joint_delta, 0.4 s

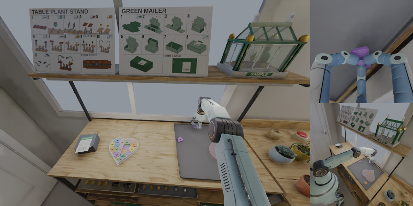R joints 8 67 38 1 70 -12, 688 -103 46, 0 0 -100, 100 6 0, 9, tips 0 -13 132, 12 6 132, -9 6 132. Torso joints 313. Base. Camera 57 215 722, 81 5 -58, 6 -100 0

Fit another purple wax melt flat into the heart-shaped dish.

R427370708492423389491t500505496i492496494m508495494 B500500500
